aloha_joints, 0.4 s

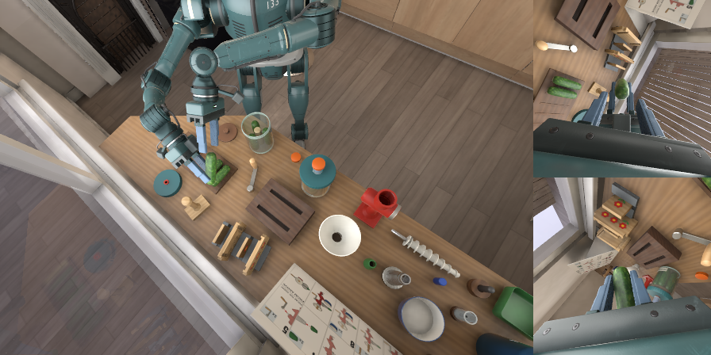R joints 73 29 -47 74 -105 66 111, 671 -111 241, 55 58 -60, -75 2 -66, 29. L joints 114 -2 -94 65 -104 74 148, 606 -91 313, 68 -10 -73, 70 -19 69, 50. Torso joints 408. Base. Camera 905 170 885, -33 -15 -93, -7 99 -14
[1.986, -0.037, -1.643, 1.132, -1.818, 1.283, 2.582, 0.46, 1.278, 0.499, -0.819, 1.296, -1.836, 1.149, 1.940, 0.26, 0.408, 0.000, 0.000, 0.000]

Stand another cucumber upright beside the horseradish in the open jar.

[1.934, -0.069, -1.662, 1.053, -1.838, 1.232, 2.541, 0.38, 1.279, 0.499, -0.820, 1.296, -1.836, 1.149, 1.939, 0.23, 0.408, 0.000, 0.000, 0.000]
